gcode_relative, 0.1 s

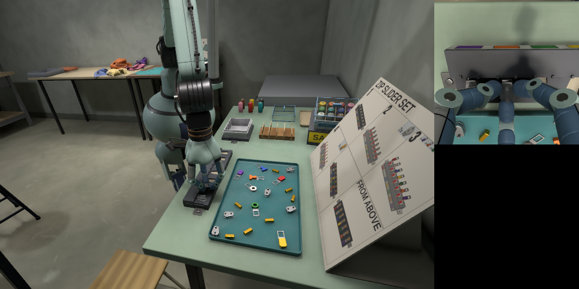R 429 -170 36, 0 0 -100, -16 99 0, 14, tips 0 -15 146, 14 8 147, -13 7 146. Base. Camera 878 -403 433, -75 46 -48, 56 82 -8

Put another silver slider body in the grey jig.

G91 G1 X-0.2 Y-0.1 Z-1.2 A0.0 B0.0 C-0.5 S0.6
